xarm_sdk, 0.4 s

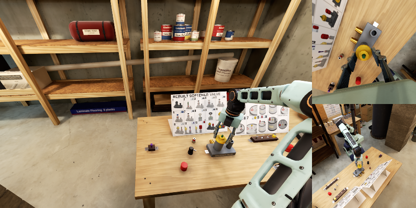R 468 -294 132, 0 0 -100, -70 -71 0, 55. Base. Camera 8 128 696, 83 -7 -56, -8 -100 0
arm.set_servo_cartesian([467.8, -293.9, 132.0, 179.9, -0.2, -44.5])
arm.set_gripper_position(341)
base.move(0.0, 0.0, 0.0)

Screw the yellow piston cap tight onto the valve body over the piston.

arm.set_servo_cartesian([469.4, -293.6, 130.9, 179.9, -0.2, -86.8])
arm.set_gripper_position(283)
base.move(-0.2, 0.1, 0.0)
